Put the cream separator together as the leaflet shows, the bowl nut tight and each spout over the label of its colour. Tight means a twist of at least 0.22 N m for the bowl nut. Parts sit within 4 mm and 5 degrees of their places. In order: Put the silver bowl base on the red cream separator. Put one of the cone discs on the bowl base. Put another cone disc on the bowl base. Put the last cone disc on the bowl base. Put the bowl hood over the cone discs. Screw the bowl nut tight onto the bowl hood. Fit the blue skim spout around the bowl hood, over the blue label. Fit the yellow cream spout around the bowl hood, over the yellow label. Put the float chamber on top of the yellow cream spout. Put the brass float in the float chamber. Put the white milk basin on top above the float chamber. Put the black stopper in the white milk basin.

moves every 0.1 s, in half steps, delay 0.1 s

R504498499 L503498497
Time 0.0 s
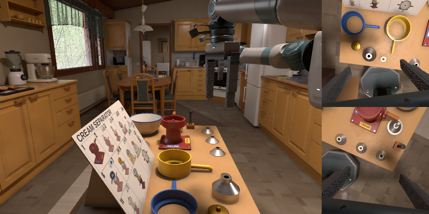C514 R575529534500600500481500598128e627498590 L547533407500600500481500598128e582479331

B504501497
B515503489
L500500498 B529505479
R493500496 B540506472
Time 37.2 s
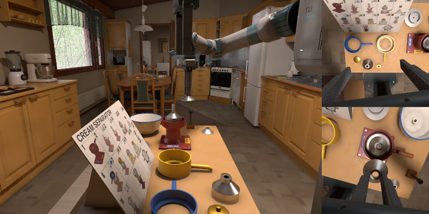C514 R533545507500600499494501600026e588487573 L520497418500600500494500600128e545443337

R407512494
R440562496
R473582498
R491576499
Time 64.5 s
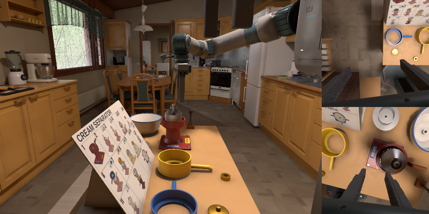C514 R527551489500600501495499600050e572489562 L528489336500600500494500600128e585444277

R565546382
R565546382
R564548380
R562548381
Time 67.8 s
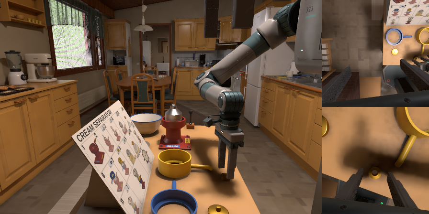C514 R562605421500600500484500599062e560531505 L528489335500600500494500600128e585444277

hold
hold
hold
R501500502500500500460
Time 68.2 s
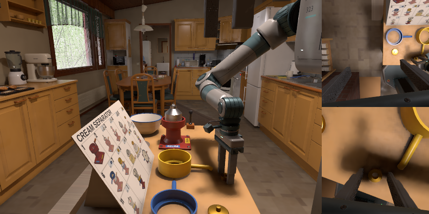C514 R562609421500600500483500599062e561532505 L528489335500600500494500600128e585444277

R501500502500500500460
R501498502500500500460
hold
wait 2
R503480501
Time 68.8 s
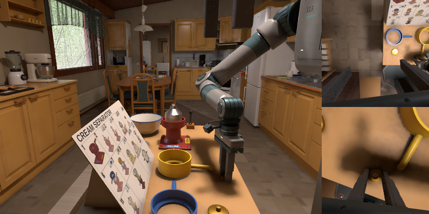C514 R562609421500600500483500599034e561532505 L528489335500600500494500600128e585444277

R501458504
R495424515
R488402529e476460531
R475398555500502500500
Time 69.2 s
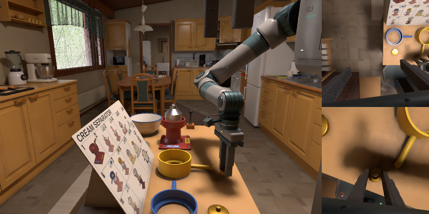C514 R561600422500600500483500599034e559528507 L528489335500600500494500600128e585444277

R461406580
R452420601500504500500
R447428611
R444434615500506500500
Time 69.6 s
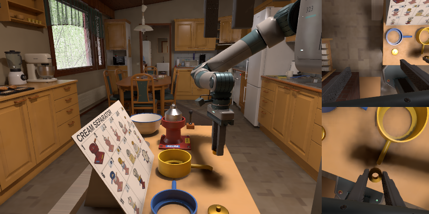C514 R554586436499600500484500599034e557519521 L528489335500600500494500600128e585444277

R445436616
R443436615502504499500
R444436615502504499500
R443434615500504500500
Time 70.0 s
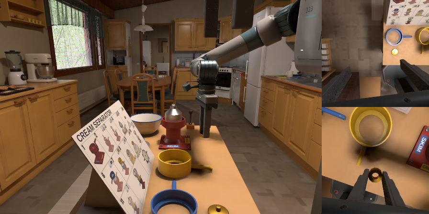C514 R545577452500600500487500599034e559510534 L528489335500600500494500600128e585444277

R443434615500506500500
R443436617
R445436616500504500500
R445436616500504500500
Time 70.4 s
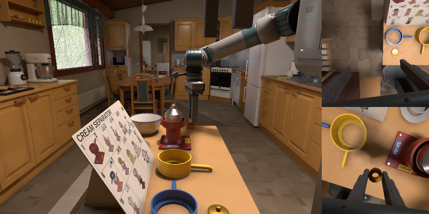C514 R535566473500600500489500599034e566497552 L528489336500600500494500600128e585444277

R443434615500504500500
R443436615501506502500
R443438615
R445446612503506501500
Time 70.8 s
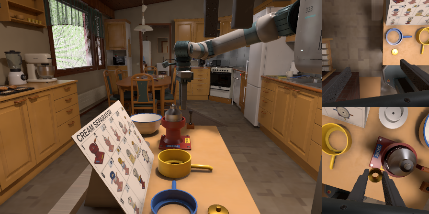C514 R525556491500600499492501600034e573488563 L528489336500600500494500600128e585444277

R450460606
R464490577
R479516545
R492522518
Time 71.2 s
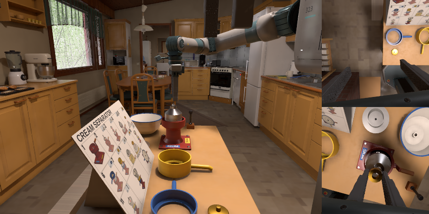C514 R519552505500600500494500600034e577484567 L528489336500600500494500600128e585444277

hold
hold
hold
hold
hold
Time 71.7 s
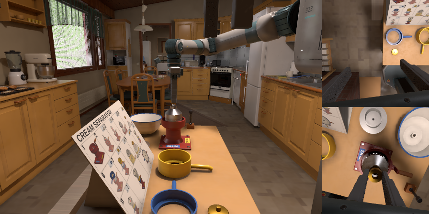C514 R518555506500600500494500600034e577485567 L528489336500600500494500600128e585444277

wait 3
R504498499
hold
hold
R502500499
R499502498
R499506498
R499508498
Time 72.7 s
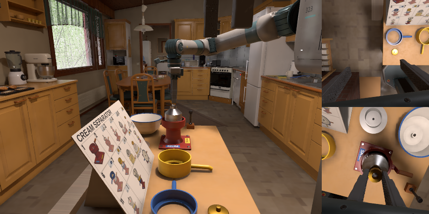C514 R518555506500600500494500600034e577485567 L528489336500600500494500600128e585444277

R502510499
R502512499
R502510499
hold
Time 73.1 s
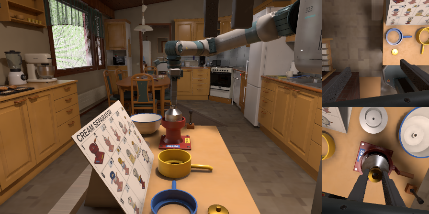C514 R518557506500600500494500600034e577486567 L528489336500600500494500600128e585444277

hold
hold
R502504499498544501500
R502502499498590501500
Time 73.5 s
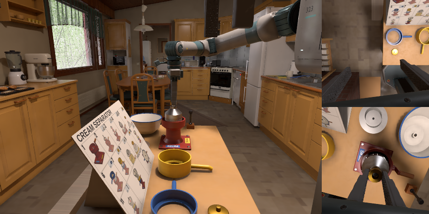C514 R518557506500600501494499600034e577486566 L528489336500600500494500600128e585444277

R502502499498624501500
R502502499498638501500
R502502499498642501500
R502502499498644501500
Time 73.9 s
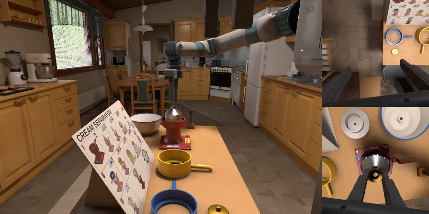C514 R518558506500600500555500583034e577488566 L528489336500600500494500600128e585444277

R502500499498646501500
R502500499498646501500
R502500499498646501500
R502500499500646500500e499508496
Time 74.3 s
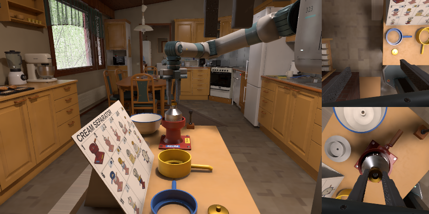C514 R518558506500600500596500528034e578490566 L528489336500600500494500600128e585444277

R502500499500646500500
R502500499500644500500
R502500499501644502500
R502500499501644502500
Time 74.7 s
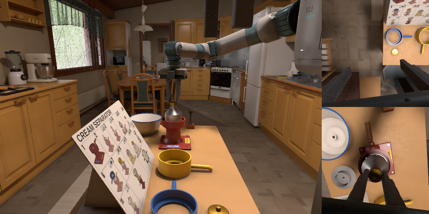C514 R518558506501600500582500442034e578492566 L528489336500600500494500600128e585444277

R502500499501644502500
R502500499499644503500
R502500499498644501500
R502500499500644500500
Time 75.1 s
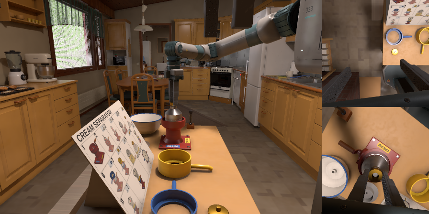C514 R518558506500600500516500401034e579495565 L528489336500600500494500600128e585444277

R502500499500644500500
R502500499500644500500
R502500499500644500500
R502500499500640500500
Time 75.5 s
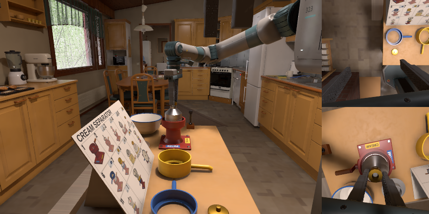C514 R518558506500600500449500414034e579497564 L528489336500600500494500600128e585444277

R502500499500616500500
R502500499500586500500
R502500499500564500500
R502500499500552500500
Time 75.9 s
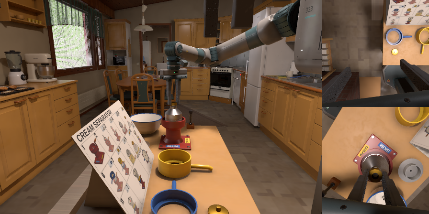C514 R518558506500600500406500465034e580500563 L528489336500600500494500600128e585444277

R502500499500550500500e497502497
R502500499500552500500
R502500499500578500500
R502500499500598500500
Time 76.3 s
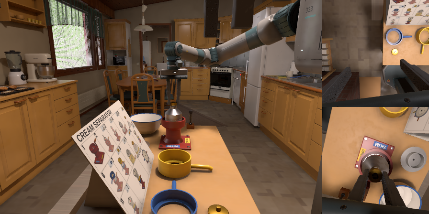C514 R518558506500600500400500493034e580501563 L528489336500600500494500600128e585444277

R502500499500584500500
R502500499500550500514
R502500499500522500500
hold
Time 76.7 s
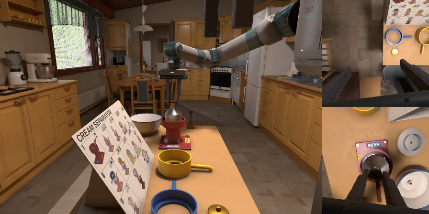C514 R518558505500600500407500538048e580503562 L528489336500600500494500600128e585444277

hold
hold
hold
R503496501500492500500
R503496501500454500500
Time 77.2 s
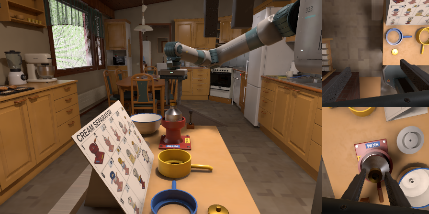C514 R518558505500600500408500539048e580503562 L528489336500600500494500600128e585444277

R503496501500412500500
R502496499498378501500
R504498499498364501500
R502498499498358501500
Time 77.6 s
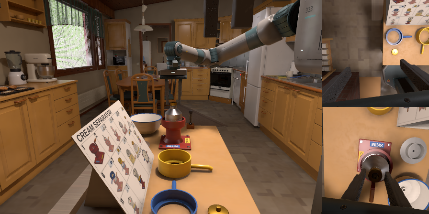C514 R518558506501600500400500494048e580500563 L528489336500600500494500600128e585444277

R503498501501356502500
R503498501501354502500
R502498499500354500500
R502498499500354500500
